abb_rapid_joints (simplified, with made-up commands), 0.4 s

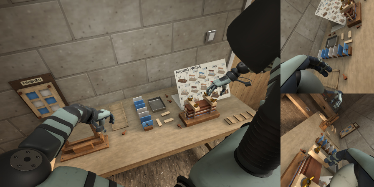R joints 154 44 -44 94 -54 -48 -80, 399 -427 210, 9 15 -98, 48 86 18, 66, tips 13 1 104, 19 78 107, 5 80 105, -8 34 55. L joints 149 39 20 103 12 -33 -74, 510 210 274, 1 0 -100, -54 84 0, 41, tips 13 -12 105, 20 -66 105, 5 -66 105, -8 -34 55. Torso joints 749. Base. Camera 31 253 779, 71 -35 -61, -52 -85 -12
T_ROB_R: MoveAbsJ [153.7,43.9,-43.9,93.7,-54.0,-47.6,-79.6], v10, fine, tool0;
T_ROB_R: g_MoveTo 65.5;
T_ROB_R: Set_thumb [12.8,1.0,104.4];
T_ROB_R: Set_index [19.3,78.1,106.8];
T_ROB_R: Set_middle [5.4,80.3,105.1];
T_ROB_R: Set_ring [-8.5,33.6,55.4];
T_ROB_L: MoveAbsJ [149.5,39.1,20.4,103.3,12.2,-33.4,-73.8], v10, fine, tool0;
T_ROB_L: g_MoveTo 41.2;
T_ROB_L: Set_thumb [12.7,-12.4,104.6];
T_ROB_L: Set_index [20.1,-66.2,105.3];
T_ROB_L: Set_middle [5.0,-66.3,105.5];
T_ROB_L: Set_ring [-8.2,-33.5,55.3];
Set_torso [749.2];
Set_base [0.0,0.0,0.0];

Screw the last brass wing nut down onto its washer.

T_ROB_R: MoveAbsJ [142.8,41.8,-34.5,81.7,-59.0,-65.5,-87.9], v150, fine, tool0;
T_ROB_R: g_MoveTo 35.5;
T_ROB_R: Set_thumb [12.6,18.7,104.4];
T_ROB_R: Set_index [20.0,66.3,105.1];
T_ROB_R: Set_middle [5.3,62.3,105.1];
T_ROB_R: Set_ring [-8.5,33.6,55.3];
T_ROB_L: g_MoveTo 41.4;
T_ROB_L: Set_thumb [12.9,-12.5,104.7];
T_ROB_L: Set_index [19.8,-66.5,105.3];
T_ROB_L: Set_middle [5.0,-66.7,105.4];
T_ROB_L: Set_ring [-8.2,-33.6,54.9];
